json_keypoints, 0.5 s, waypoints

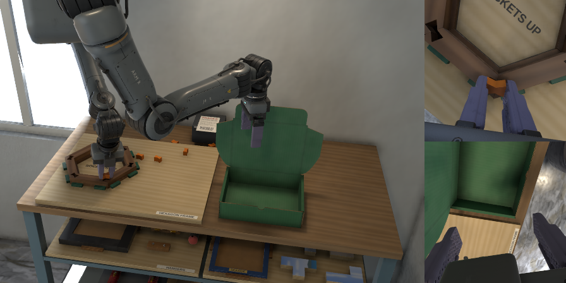R 463 13 271, 0 0 -100, 0 -100 0, 94. L 30 172 71, -12 24 -96, 98 16 -8, 23. Base. Camera 64 -1164 1007, 20 83 -53, 98 -21 3
{"right": {"points": [462.7, 12.7, 391.0, 462.6, 69.7, 271.0, 462.6, -44.3, 271.0]}, "left": {"points": [44.8, 142.8, 186.4, 51.1, 175.4, 69.1, 9.1, 168.6, 72.8]}, "base": [0.0, 0.0, 0.000]}

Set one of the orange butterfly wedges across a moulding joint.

{"right": {"points": [463.1, 12.4, 391.3, 463.1, 69.4, 271.3, 463.1, -44.6, 271.4]}, "left": {"points": [42.0, 141.5, 182.1, 41.6, 172.4, 65.7, 21.9, 169.3, 66.6]}, "base": [-0.3, 0.1, 0.000]}
